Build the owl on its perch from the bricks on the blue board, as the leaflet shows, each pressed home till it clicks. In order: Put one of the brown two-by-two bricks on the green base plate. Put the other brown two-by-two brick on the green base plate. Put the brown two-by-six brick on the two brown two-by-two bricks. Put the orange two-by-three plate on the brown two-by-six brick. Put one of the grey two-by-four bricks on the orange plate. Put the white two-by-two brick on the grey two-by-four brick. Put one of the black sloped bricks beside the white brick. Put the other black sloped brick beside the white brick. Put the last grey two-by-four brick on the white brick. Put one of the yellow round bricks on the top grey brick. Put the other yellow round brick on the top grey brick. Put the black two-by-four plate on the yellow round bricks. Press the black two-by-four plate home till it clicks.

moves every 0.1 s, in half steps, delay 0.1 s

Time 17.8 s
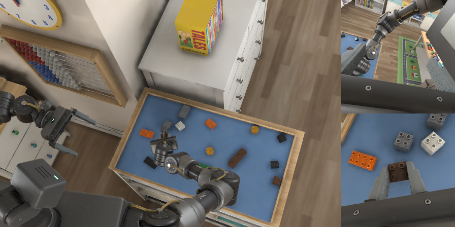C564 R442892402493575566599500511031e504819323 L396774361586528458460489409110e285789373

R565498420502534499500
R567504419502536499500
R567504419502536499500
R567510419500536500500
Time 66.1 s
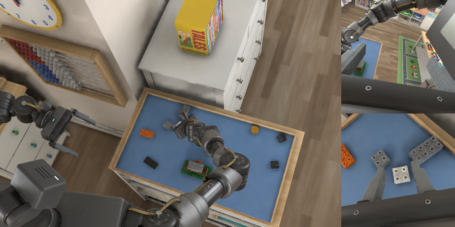C564 R455892420458574553578500562046e510806335 L396774360586528458460489409110e285789373

R499518498
R502534499
R501542497
R501536497
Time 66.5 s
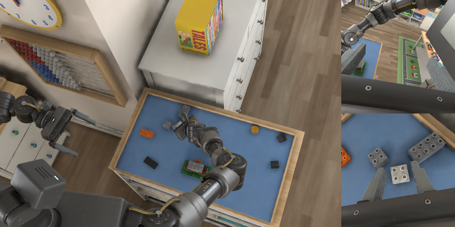C564 R456897421458574553578500563046e506808336 L396774361586528458460489409110e285789373

R500524496
hold
hold
R501500497500500500460
R501500497500500500460
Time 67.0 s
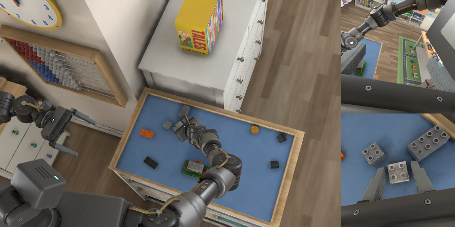C564 R455900421458574553578500562046e504810336 L396774361586528458460489409110e285789373

R499500498500500500460
R498500496500500500460
hold
hold
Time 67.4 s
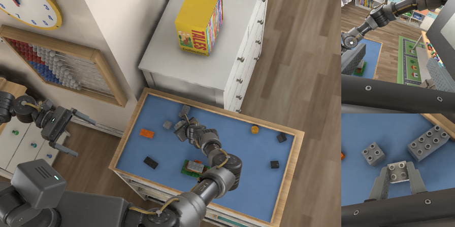C564 R455900421458574552578500562031e504810336 L396774361586528458460489409110e285789373

R501500497
hold
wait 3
R500476496
R502454490502498499500
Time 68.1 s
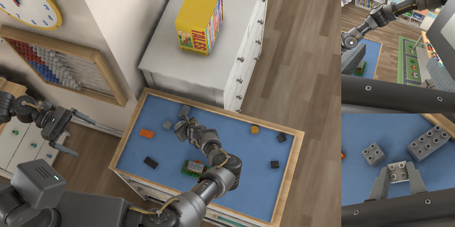C564 R455899421458574552578500563031e505809336 L396774361586528458460489409110e285789373

R511442468502490499500
R514444439500482500500
R520446416499476503500
R522454406499472503500
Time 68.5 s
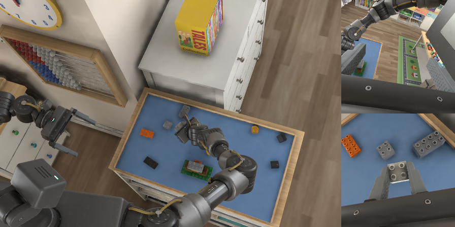C564 R458887410453574548571499570031e520802329 L396774361586528458460489409110e285789373

R524458401498470501500
R522458402500470500500
R524462401500470500500
R525468398499470503500
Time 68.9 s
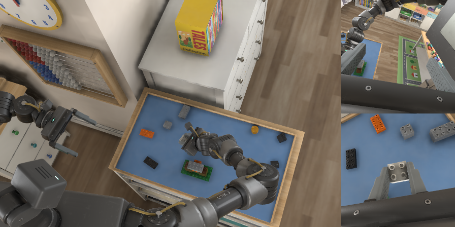C564 R462879393445574539557499582031e530795322 L396774361586528458460489409110e285789373

R523484399499470503500
R523502403498470501500
R520518423500476500500
R514522448500484500500
